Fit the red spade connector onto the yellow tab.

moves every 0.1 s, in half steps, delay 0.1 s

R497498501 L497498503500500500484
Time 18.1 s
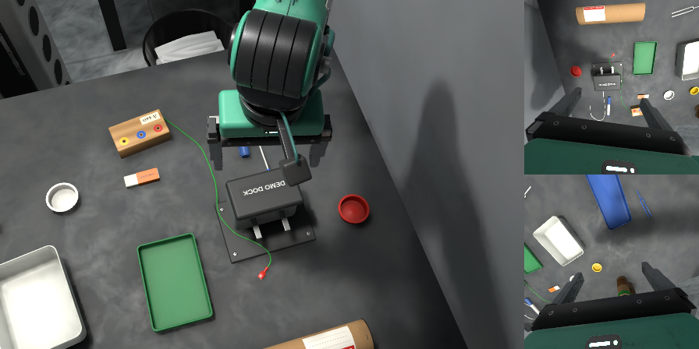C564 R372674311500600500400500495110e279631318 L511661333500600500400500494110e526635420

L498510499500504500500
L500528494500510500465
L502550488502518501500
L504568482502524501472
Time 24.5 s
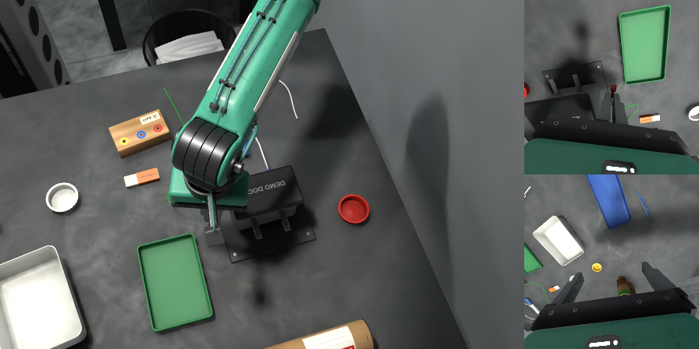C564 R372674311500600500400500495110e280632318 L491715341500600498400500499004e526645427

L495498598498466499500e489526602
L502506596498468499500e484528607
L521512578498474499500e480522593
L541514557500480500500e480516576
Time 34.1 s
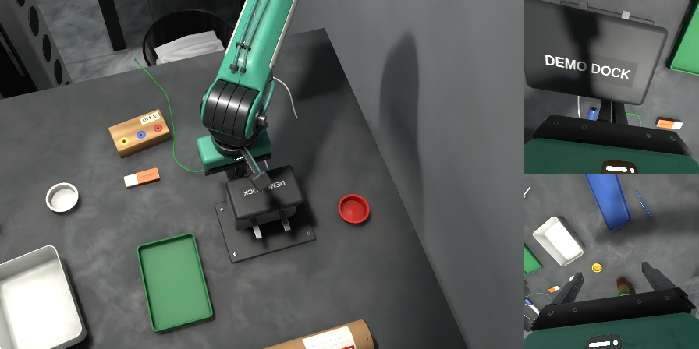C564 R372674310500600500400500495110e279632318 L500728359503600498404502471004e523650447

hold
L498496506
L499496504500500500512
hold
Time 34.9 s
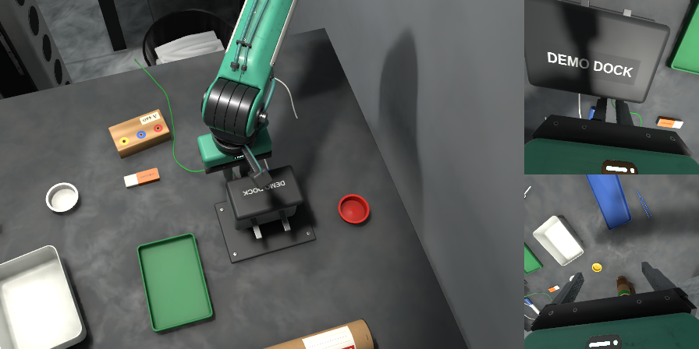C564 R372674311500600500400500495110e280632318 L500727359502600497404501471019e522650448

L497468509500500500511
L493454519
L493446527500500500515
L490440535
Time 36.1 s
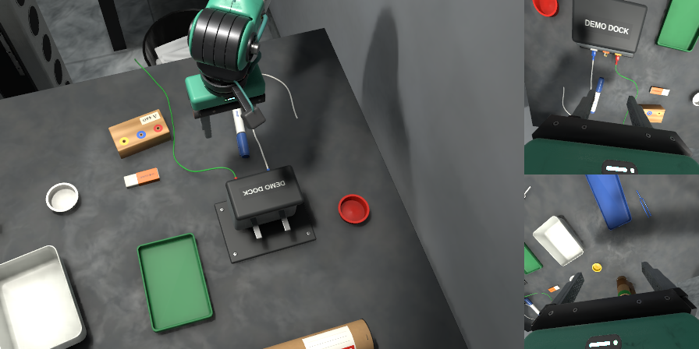C564 R372674311500600500400500495110e280632318 L496705371502600497404501470060e517654463

hold
hold
hold
hold
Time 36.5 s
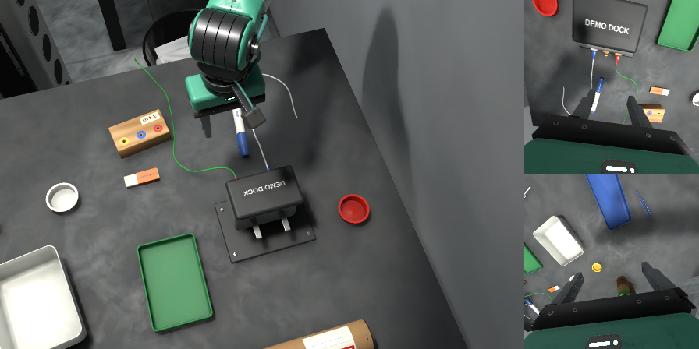C564 R372674311500600500400500495110e280632318 L496705371502600497404501470060e517654463

hold
hold
hold
hold
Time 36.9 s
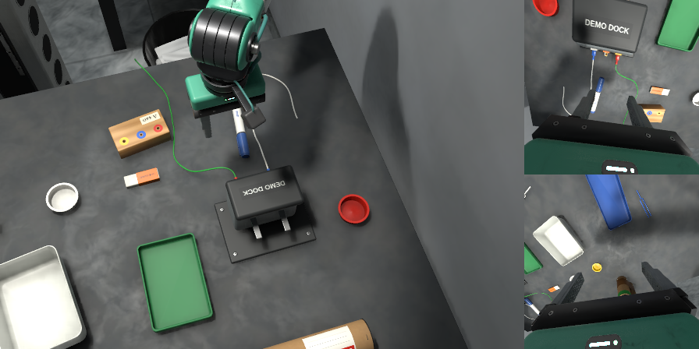C564 R372674311500600500400500495110e280632318 L496705371502600497405501470060e517654463

hold
hold
hold
hold
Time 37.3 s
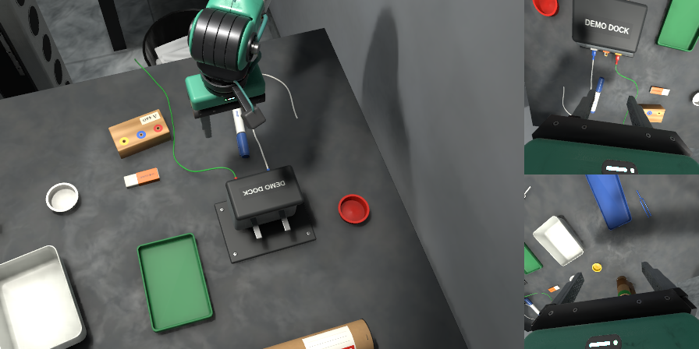C564 R372674311500600500400500495110e279632318 L496705371502600497404501470060e517654463

hold
hold
hold
hold
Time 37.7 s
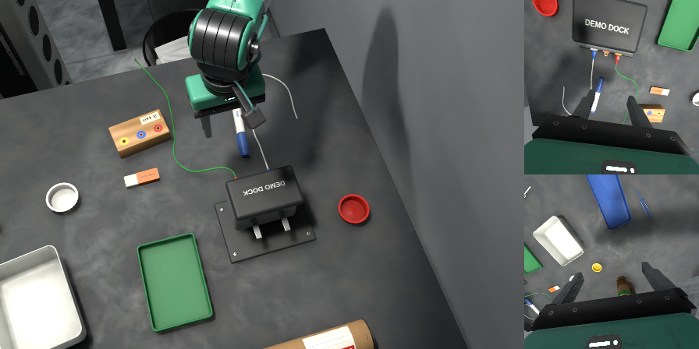C564 R372674311500600500400500495110e279632318 L496705371502600497404501470060e517654463

done
